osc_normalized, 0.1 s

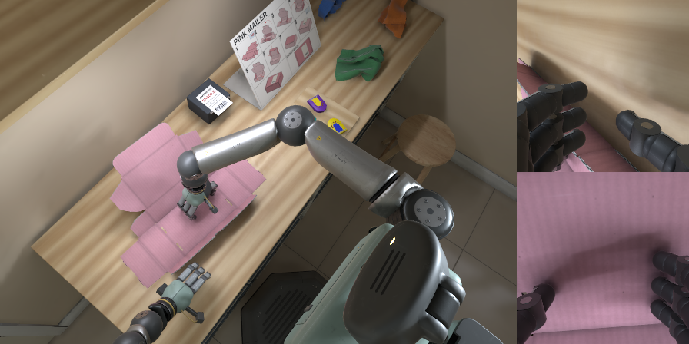R 577 -24 840, 1 1 -100, 7 100 1, 80, tips 0 -50 145, 23 48 147, 0 48 147, -23 48 147. L 403 157 879, 7 -73 -68, -5 68 -73, 24, tips 0 20 143, 23 -21 146, 0 -21 146, -23 -21 146. Base. Camera 214 185 1999, 23 -33 -91, -75 -66 5

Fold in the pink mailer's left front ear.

[0.000, 0.000, 0.000, 0.000, 0.000, 0.000, -0.23, 0.000, 0.000, 0.000, 0.000, 0.000, 0.000, 0.000, 0.000, 0.000, 0.000, 0.000, 0.000, 0.021, 0.092, -0.035, 0.013, 0.008, -0.055, 0.62, 0.000, 0.029, 0.011, 0.000, -0.011, 0.004, 0.000, -0.011, 0.004, 0.000, -0.011, 0.004, 0.000, 0.000, 0.000]
